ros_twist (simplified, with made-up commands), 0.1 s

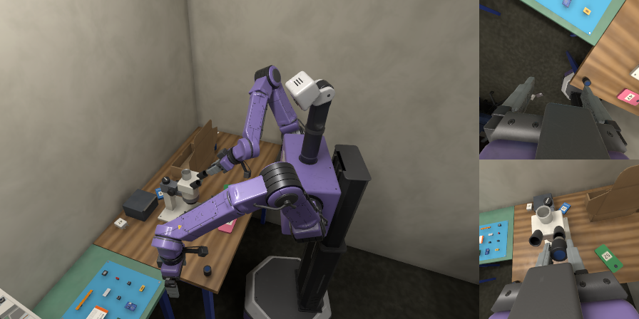R 412 -46 317, 68 -20 -71, -29 -96 0, 30. L 470 380 227, 0 0 -100, 0 -100 0, 94. Base. Camera 262 822 1084, 4 -77 -63, -100 -6 2

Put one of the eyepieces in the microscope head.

right_twist: {linear: {x: 0.019, y: -0.005, z: -0.016}, angular: {x: -0.02, y: -0.04, z: 0.00}}
right_gripper: {position: 0.020}
left_twist: {linear: {x: 0.000, y: 0.000, z: 0.000}, angular: {x: 0.00, y: 0.00, z: 0.00}}
left_gripper: {position: 0.094}
cmd_vel: {linear: {x: 0.000, y: 0.000}, angular: {z: 0.00}}
